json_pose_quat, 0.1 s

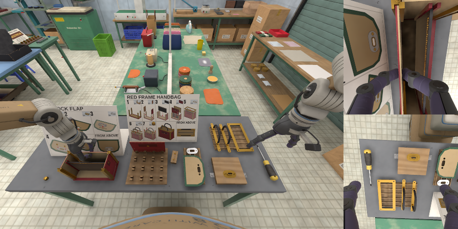R 332 -361 302, 0 0 -100, 0 100 0, 126, tips 0 -74 146, 0 74 147. L 384 402 123, 2 0 -100, -100 0 -2, 0, tips 0 7 145, 0 -7 146. Base. Head 0 48. Camera 95 0 734, 67 0 -74, 0 -100 0
{"right": {"position": [0.332, -0.361, 0.302], "rotation": [0.001, -0.001, 1.000, 0.000], "gripper": 0.126, "thumb": [0.000, -0.074, 0.146], "index": [0.000, 0.074, 0.147]}, "left": {"position": [0.384, 0.402, 0.123], "rotation": [0.007, -0.707, 0.707, -0.007], "gripper": 0.000, "thumb": [0.000, 0.007, 0.145], "index": [0.000, -0.007, 0.146]}, "base": [0.000, 0.000, 0.000], "head": [-0.001, 0.837]}

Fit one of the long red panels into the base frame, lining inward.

{"left": {"position": [0.384, 0.402, 0.122], "rotation": [0.009, -0.707, 0.707, -0.009], "thumb": [0.000, 0.003, 0.143], "index": [0.000, 0.000, 0.143]}}
